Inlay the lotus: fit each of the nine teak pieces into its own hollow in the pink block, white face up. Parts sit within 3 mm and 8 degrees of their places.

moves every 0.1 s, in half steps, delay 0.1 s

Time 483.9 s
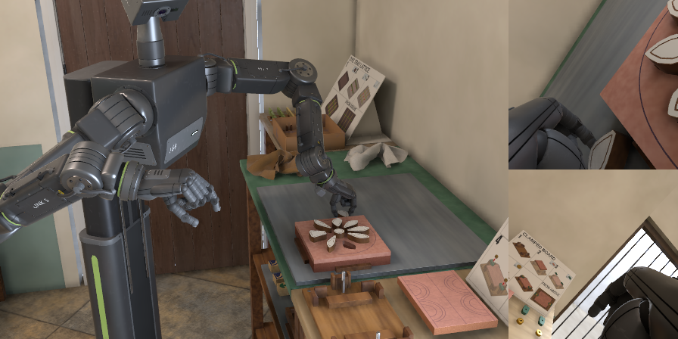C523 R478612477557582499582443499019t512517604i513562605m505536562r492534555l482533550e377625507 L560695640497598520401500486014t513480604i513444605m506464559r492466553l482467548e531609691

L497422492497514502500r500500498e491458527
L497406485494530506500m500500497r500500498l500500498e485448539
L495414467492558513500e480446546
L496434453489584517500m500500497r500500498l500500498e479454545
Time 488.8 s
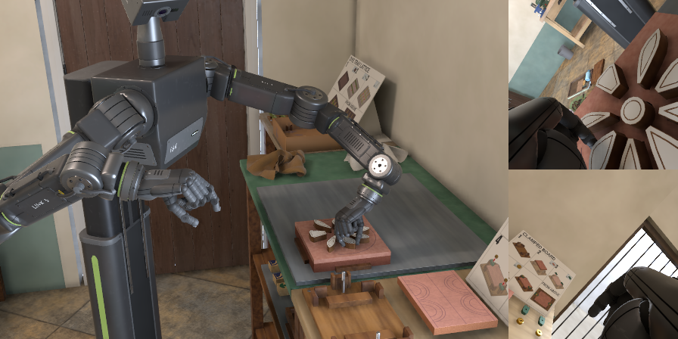C523 R478612477557582499582443499019t512517604i513562605m505536562r492534555l482533550e377625507 L557689587504598480598500522014t513480604i513444605m505463553r491464547l482465543e535619652

Lt501494499i500505499
Lt499500500i500501500
Lt500501500i500499500
Lt500501500i500498500
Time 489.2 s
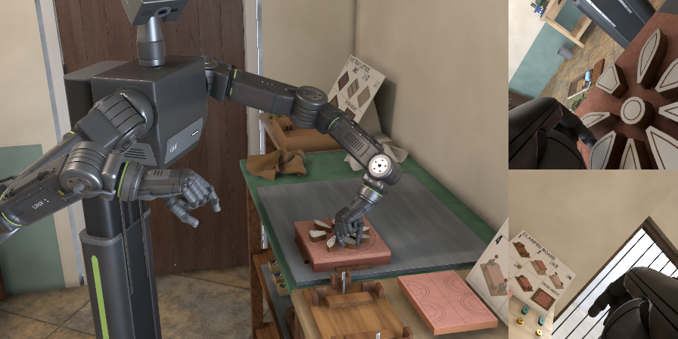C523 R478613477557582499582443499019t512517604i513562605m505536562r492534555l482533550e377625507 L557689587504598480598500522015t513480605i513444605m505463553r491464547l482465543e535619652

Lt500502500i500498500
Lt500502500i500497500
Lt500503500
Lt500502500i500498500m500501503r500500501l500501502
Lt500501500i500498500m500500505r500503503l500501503
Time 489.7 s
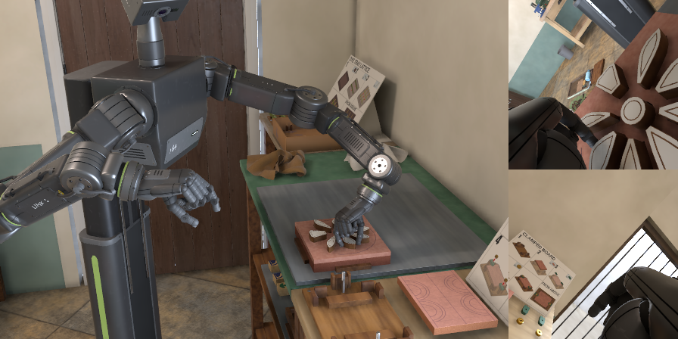C523 R478613477557582499582443499019t512517604i513562605m505536562r492534555l482533550e377625507 L557689587504598480598500522020t512484605i513440605m505463553r491464547l482465543e535619652

Lm500500505r500502505l501502505
L499488503m500500505r500501503l500501503
L499468503t500499500m500500504r500500502l500500503e508474505
L503434508501492502500m500500504r500500502l500500502e514448522
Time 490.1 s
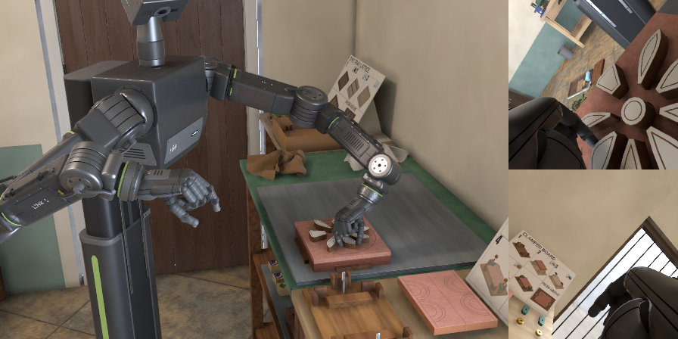C523 R478613477557582500582443499019t512517604i513562605m505536562r492534555l482533550e377625507 L557688587504598480598500522021t512484605i513438605m505463560r491466552l482467547e536618652

L509400518502478503500m500500502e520428542
L521390539507454510500r500500502e515426571
L535404561508426516500r500500502l501500501e508444597
L547432579508402523500e497468616
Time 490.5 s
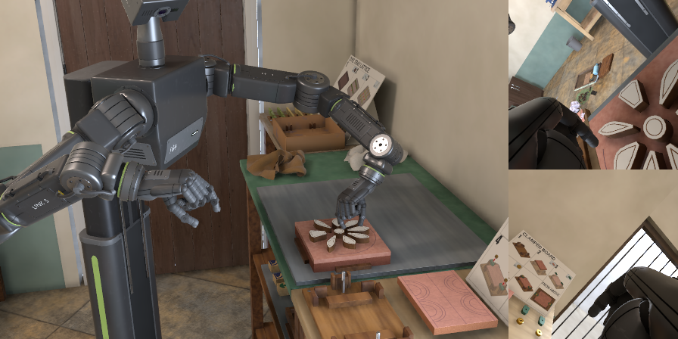C523 R478613476558582500582442499019t512517604i513562605m505536562r492534555l482533550e377625507 L559673591505599484592502540021t512483605i513438605m505463562r491466554l482467549e538608661

L557458592506388527500
L560462597502382529500r500500501
L560454599497382528500
L553448589495394525500e463476619
